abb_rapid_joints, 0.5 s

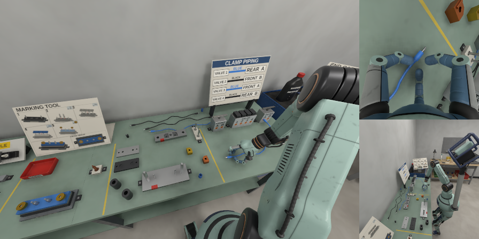R joints 49 34 118 44 51 -98, 310 -199 22, 18 52 -84, 95 12 28, 27, tips 0 -22 132, 19 11 132, -18 11 132. Torso joints 298. Base. Head -15 45. Camera 50 189 673, 68 -18 -71, -26 -97 0
MoveAbsJ [49.3,34.5,118.3,44.1,51.5,-98.2], vmax, fine, tool0;
g_MoveTo 26.9;
Set_thumb [0.0,-21.5,132.1];
Set_index [18.6,10.8,131.8];
Set_middle [-18.4,10.8,132.1];
Set_torso [298.5];
Set_base [0.0,0.0,0.0];
Set_head [-14.9,45.0];

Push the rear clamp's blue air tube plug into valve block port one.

MoveAbsJ [48.9,36.7,118.8,46.9,49.2,-100.9], vmax, fine, tool0;
Set_thumb [0.0,-22.2,133.0];
Set_index [17.9,10.2,132.8];
Set_middle [-18.6,10.3,132.7];
